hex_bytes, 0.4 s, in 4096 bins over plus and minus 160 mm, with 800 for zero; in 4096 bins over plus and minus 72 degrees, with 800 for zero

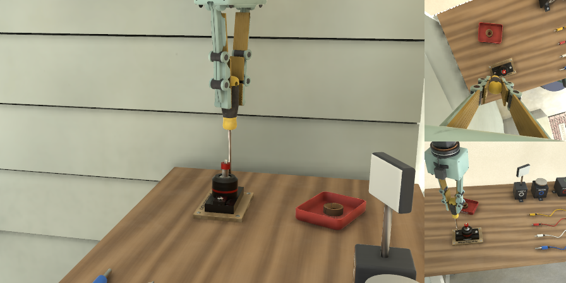R 34 172 1030, 0 100 0, -64 0 -77, 30. Camera 1234, 0 25 97, 100 0 0

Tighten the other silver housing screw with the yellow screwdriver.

7FD7FE8538017FF665E14
